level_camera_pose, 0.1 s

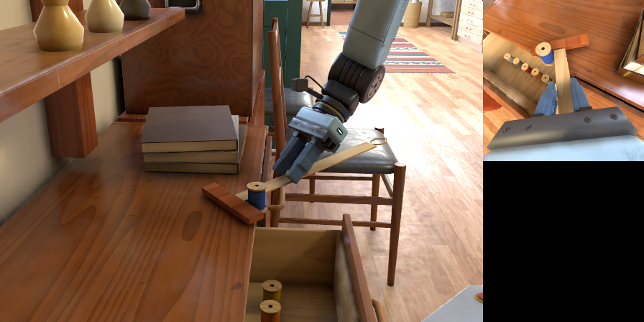R 83 359 877, -59 70 -40, -57 -1 82, 29. Camera 399, 0 36 93, 100 0 0
R521590469441570460443499582029

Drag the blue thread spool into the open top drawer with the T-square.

R525590469441570460443499582000
